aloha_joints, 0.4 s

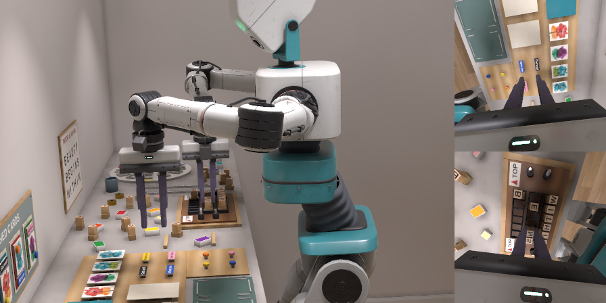R joints 96 19 -100 123 91 -80 5, 298 -30 871, 0 0 -100, -99 -15 0, 18. L joints 127 81 -120 119 -82 93 -44, 359 380 943, 0 0 -100, 99 15 0, 31. Torso joints 326. Base. Camera 24 1797 1422, 11 -97 -22, -99 -11 -4
[2.222, 1.413, -2.101, 2.082, -1.430, 1.624, -0.774, 0.25, 1.684, 0.328, -1.744, 2.147, 1.589, -1.398, 0.091, 0.14, 0.326, 0.000, 0.000, 0.000]

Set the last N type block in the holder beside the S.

[2.222, 1.412, -2.101, 2.082, -1.429, 1.624, -0.774, 0.25, 1.679, 0.327, -1.749, 2.147, 1.580, -1.394, 0.093, 0.25, 0.326, 0.000, 0.000, 0.000]
